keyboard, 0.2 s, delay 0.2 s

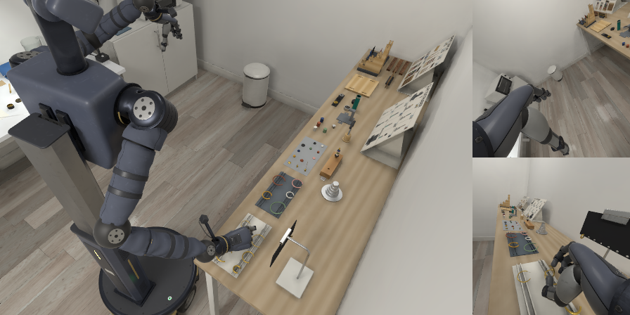R 60 1063 571, 23 82 52, 91 -37 17, 10, tips 18 29 107, 18 64 108, 6 44 67, -9 41 60, -21 40 54. L -248 623 1187, 0 100 0, -43 0 -90, 96, tips 15 12 123, 21 -106 124, 4 -106 125, -13 -107 122, -28 -104 102. Base. Camera 1945, 2 74 67, 100 -3 0

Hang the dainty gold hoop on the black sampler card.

R> d14 r9 s4 i10 e4 j2 x4
